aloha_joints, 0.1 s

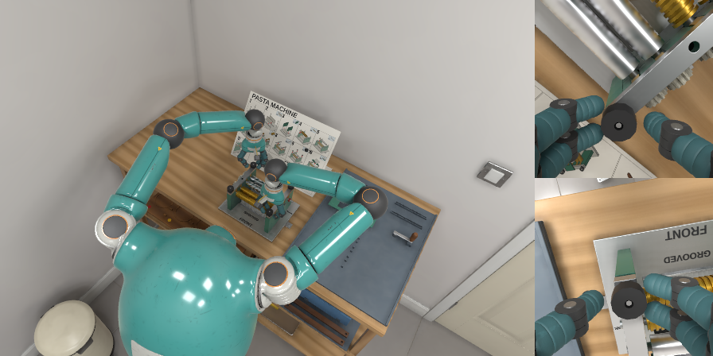R joints 111 64 -86 125 -76 78 -164, 361 -127 145, 1 1 -100, 41 91 1, 29, tips 0 -23 145, 12 23 147, -12 23 147. L joints 118 28 -100 61 -62 79 167, 554 3 144, 1 0 -100, -43 90 0, 29, tips 0 23 146, 12 -22 147, -12 -23 147. Torso joints 471. Base. Camera -371 -264 1249, 62 13 -78, 29 -96 6
[2.063, 0.481, -1.754, 1.061, -1.074, 1.372, 2.914, 0.23, 0.000, 0.023, 0.146, 0.012, -0.022, 0.147, -0.012, -0.023, 0.147, 1.941, 1.121, -1.505, 2.182, -1.323, 1.363, -2.862, 0.23, 0.000, -0.023, 0.145, 0.012, 0.023, 0.147, -0.012, 0.023, 0.147, 0.471, 0.000, 0.000, 0.000]

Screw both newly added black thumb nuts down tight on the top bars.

[2.063, 0.481, -1.752, 1.061, -1.074, 1.373, 2.910, 0.23, 0.000, 0.023, 0.145, 0.012, -0.022, 0.146, -0.012, -0.023, 0.147, 1.936, 1.121, -1.500, 2.182, -1.325, 1.365, -2.911, 0.23, 0.000, -0.023, 0.145, 0.012, 0.023, 0.147, -0.012, 0.022, 0.147, 0.471, 0.000, 0.000, 0.000]
